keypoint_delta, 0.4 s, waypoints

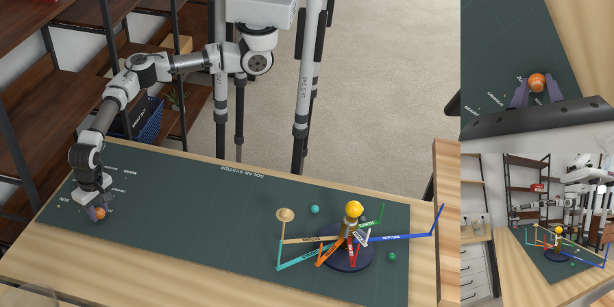R -383 1057 926, 0 100 1, -56 0 -83, 33. Base. Camera 1086, 0 66 75, 100 0 0

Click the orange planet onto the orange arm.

R501494500496500492508500508 B500500500
